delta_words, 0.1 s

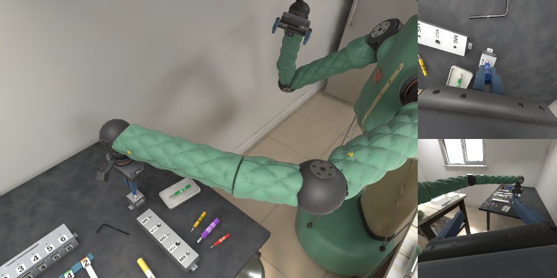R 296 434 1033, -36 7 -93, -92 -22 34, 110. L -242 705 553, 0 100 0, -78 0 63, 11. Camera 798, 0 68 74, 100 1 0

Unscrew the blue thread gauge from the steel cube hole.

R right 0 tipaway 0 L right 0 ccw 28 close 3
